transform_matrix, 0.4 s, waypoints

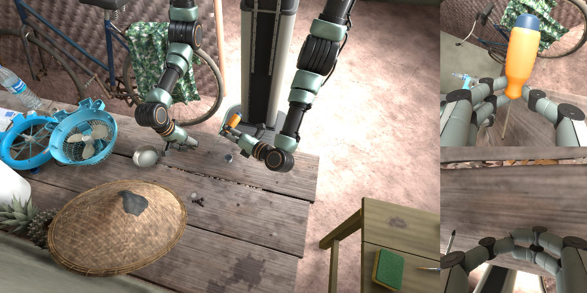R 438 -169 717, -18 25 -95, 2 -97 -26, 0, tips 0 -8 129, 12 7 131, -12 4 130. L 363 -45 753, -45 -85 -28, -23 42 -88, 11, tips 0 15 144, 12 -14 146, -12 -10 146. Camera 856 131 1497, -49 -21 -85, -28 96 -7
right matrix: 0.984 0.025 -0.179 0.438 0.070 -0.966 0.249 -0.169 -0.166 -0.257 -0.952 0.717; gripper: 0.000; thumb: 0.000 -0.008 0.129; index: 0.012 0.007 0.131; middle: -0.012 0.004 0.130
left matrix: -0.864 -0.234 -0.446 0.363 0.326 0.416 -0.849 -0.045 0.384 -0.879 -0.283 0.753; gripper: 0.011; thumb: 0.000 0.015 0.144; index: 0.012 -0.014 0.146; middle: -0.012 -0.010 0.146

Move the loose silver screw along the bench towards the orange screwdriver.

right matrix: 0.890 -0.383 -0.248 0.434 -0.287 -0.892 0.349 -0.153 -0.355 -0.239 -0.904 0.719; thumb: 0.000 -0.006 0.128; index: 0.012 0.004 0.129; middle: -0.012 0.004 0.129
left matrix: -0.863 -0.234 -0.447 0.363 0.326 0.416 -0.849 -0.045 0.385 -0.879 -0.283 0.753; gripper: 0.000; thumb: 0.000 -0.008 0.132; index: 0.012 0.008 0.136; middle: -0.012 0.000 0.142
